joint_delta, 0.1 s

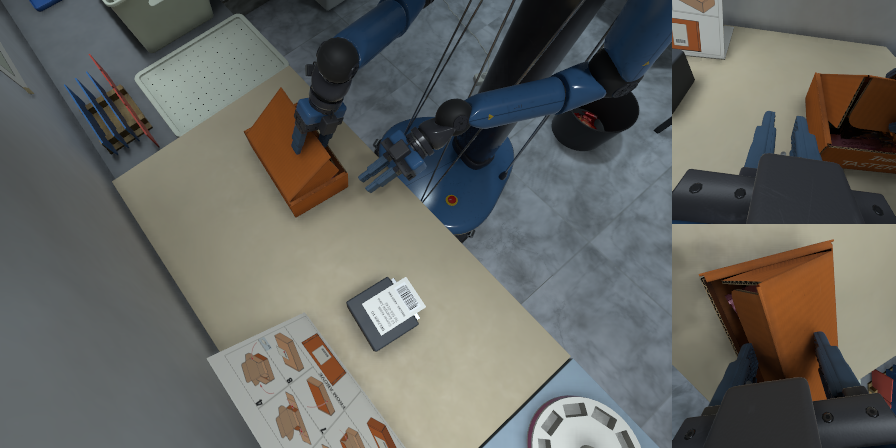R joints -28 18 90 -10 -89 -64, 571 4 900, 37 0 -93, 93 1 37, 62. L joints -17 -20 109 -36 -28 39, 502 153 888, 92 1 -40, 1 -100 0, 20. Torso joints 710. Base. Camera 703 442 1617, -12 -31 -94, -87 48 -5

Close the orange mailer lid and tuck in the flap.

R483451522464585526499 L563488546669461320500 B500500500
